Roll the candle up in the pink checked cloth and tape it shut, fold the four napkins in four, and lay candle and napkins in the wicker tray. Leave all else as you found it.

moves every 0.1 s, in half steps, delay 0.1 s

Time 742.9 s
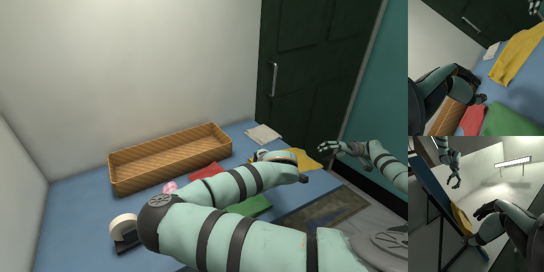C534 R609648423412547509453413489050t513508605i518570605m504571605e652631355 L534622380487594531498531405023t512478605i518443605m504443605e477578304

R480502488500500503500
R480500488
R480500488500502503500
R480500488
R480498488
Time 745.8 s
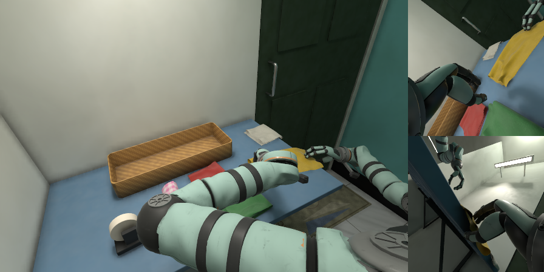C534 R593647416411544509455411491028t513518605i518559605m504559605e642635346 L534622380487594531498531405023t512478605i518443605m504443605e477578304

R504494499t500505500i500495500m500496500
R504492499t500505500i500495500m500496500
R504494499t500505500i500494500m500496500
R506494500t500505500i500494500m500496500
Rt500505500i500494500m500495500
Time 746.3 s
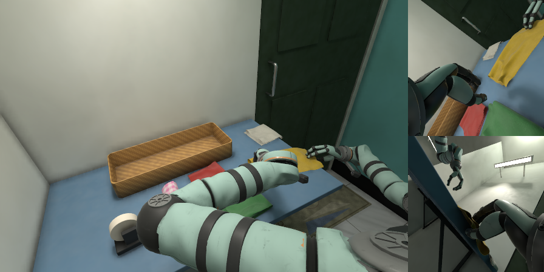C534 R594646416411544509455411491015t513525605i518551606m504554605e643635346 L534622380487594531498531405023t512478605i518443605m504443605e477578304

R504494499t500505500i500494500m500495500
R504494499t500505500i500494500m500495500
R503496500t500506500i500494499m500495500
Rt500506500i500493498m500495500
Rt500506500m500495500
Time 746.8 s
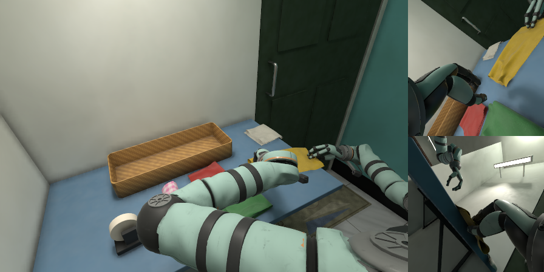C534 R595645417411544509455411491002t513531605i518544606m504547605e643635347 L534622380487594531498531405023t512478605i518443605m504443605e477578304

Rt500508499i500498499m500495500
Rt500504499m500495500
Rt500506498i499496499m500499499
Rt501514495i499490496m500496497
Rt502522492i498486494m500494496
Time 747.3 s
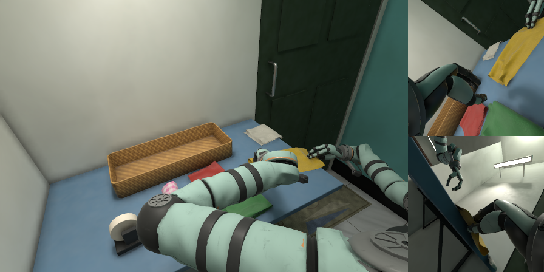C534 R595645417411544509455411491000t513532606i518545606m503543606e643635347 L534622380487594531498531405023t512478605i518443605m504443605e477578304

Rt502526489i498483492m501492495
Rm501492496
hold
hold
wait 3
R500492497 L499492496497502500500
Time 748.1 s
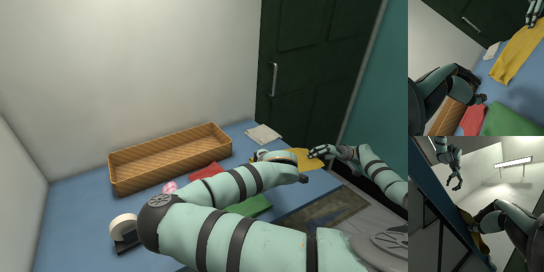C534 R595645417411544509455411491000t513534605i517544606m504542605e643635347 L534622380487594531498531405023t512478605i518443605m504443605e477578304

R500488497501500499500 L494486491
R497484497503500494500 L489480489497502500500
R494480497503500492500 L486474486496504499500
R494478497502500490500e508500500 L485472484496506499500
R494480497502500490500e516500502 L483472483494506500500
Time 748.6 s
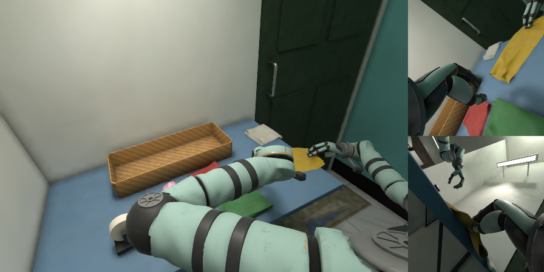C534 R594642416413548510451414489000t513535605i517544606m503542605e643635346 L531617377488595529496528404023t512478605i518443605m504443605e475573301

R494480497503498492500e513500502 L482472481494506500500
R494478497502498490500e510500504 L480474483494506500500
R492478497502500490500e511500503 L480476483494506500500
R492478497503500489500e513500504 L480474483496506499500
R492478497503500489500e513498504 L481474480496508499500
